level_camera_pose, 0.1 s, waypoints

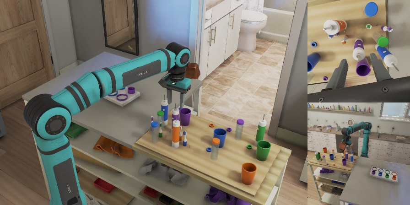R 86 800 1224, 0 100 0, -86 0 51, 48. Base. Camera 1856, -1 55 84, 100 1 0
R521700556500600500414500551048 B500500500

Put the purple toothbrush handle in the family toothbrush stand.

R521712556 B500501500
